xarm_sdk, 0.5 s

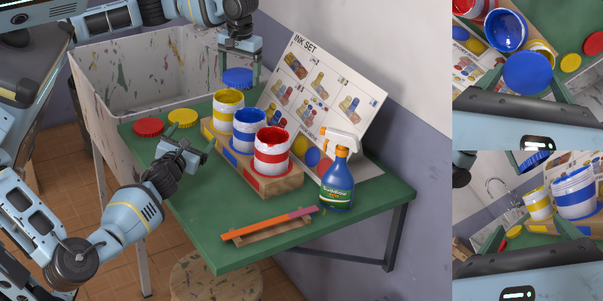R 498 86 959, 31 95 3, 93 -30 -24, 100. L 615 217 1069, -1 0 -100, -87 49 1, 94. Base. Camera 649 -1237 1854, -4 81 -58, 100 5 0
right.set_servo_cartesian([498.0, 86.0, 959.4, -81.8, -76.2, -26.2])
right.set_gripper_position(773)
left.set_servo_cartesian([614.9, 216.8, 1069.5, 179.7, -0.2, -119.5])
left.set_gripper_position(727)
base.move(0.0, 0.0, 0.0)

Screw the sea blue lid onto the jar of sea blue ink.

right.set_servo_cartesian([548.6, 102.0, 958.0, -71.0, -82.5, -60.5])
left.set_servo_cartesian([633.3, 168.5, 1055.7, 179.8, 0.3, -91.9])
left.set_gripper_position(654)
base.move(0.1, 0.1, 0.0)
